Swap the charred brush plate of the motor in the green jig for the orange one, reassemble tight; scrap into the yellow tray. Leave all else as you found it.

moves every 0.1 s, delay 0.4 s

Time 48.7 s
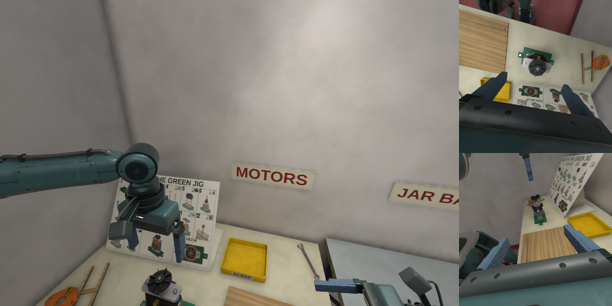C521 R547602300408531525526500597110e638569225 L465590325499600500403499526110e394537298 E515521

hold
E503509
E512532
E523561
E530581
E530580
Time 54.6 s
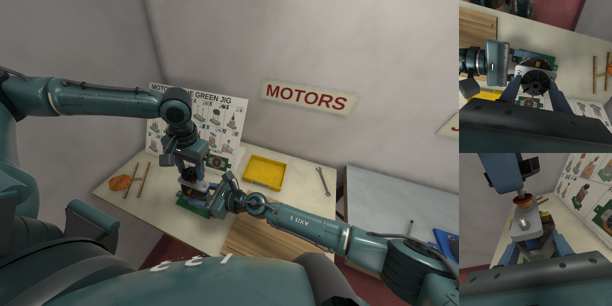C544 R477628333413531540542500591058e583590269 L479603332500600500409500542055e406537317 E524544

hold
hold
R501502500 L498493500500502500500e499494498
R501501500500501500518 L495487500500505500500
L487493499500508500500
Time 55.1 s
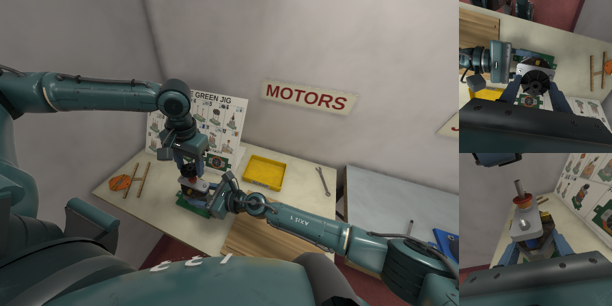C544 R477628333414531540542500591058e583590269 L479599332499600500409500542055e406536317 E524544

R502500499 L479506497500510500500
R509496496 L470520496500511500500
R519493491 L465530495500511500500
R531489485 L465534495500511500500
R540485481 L467537495500512500500
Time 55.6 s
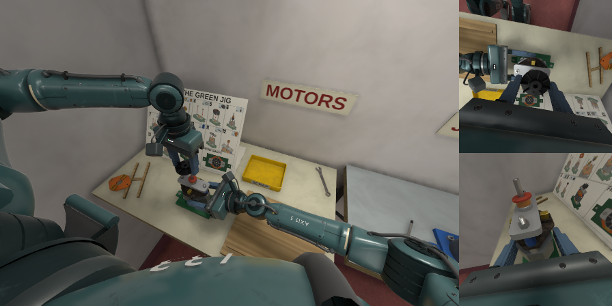C544 R477629332414531540542500591072e583590268 L475597332499600500413500550055e403535314 E524544

R545483478 L472541496500512500500
R545482478500499500516 L477544498500511500500
R546481478 L481546498500512500500
R545479477 L484545498500511500500
R544478477 L490537499501509500500
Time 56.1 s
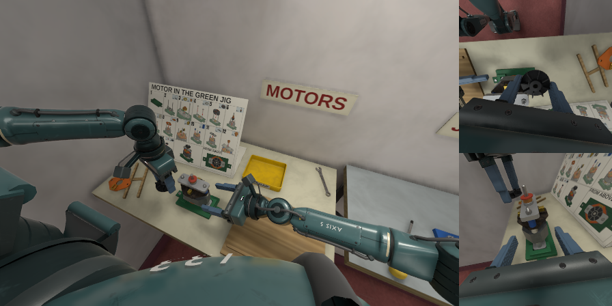C544 R493623325414531541543500590076e598584265 L457615329500600500426500567055e390543300 E524544

R543478477 L496529499501507500500
R543479477 L499520499
R544478477 L500512500
R544478476 L500506500
R543478477e517483453
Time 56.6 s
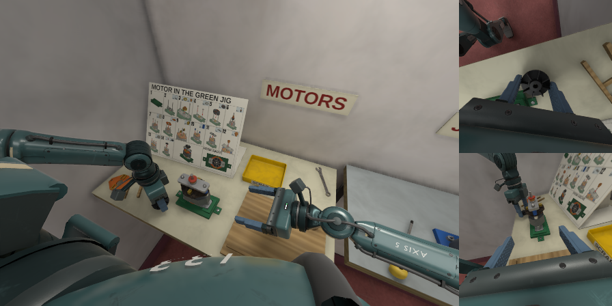C544 R518612313414531540542500591092e620576248 L448637328499600500441500581055e389546298 E524544

R543479478
R541480479
R533484483
R522488489
R511494495
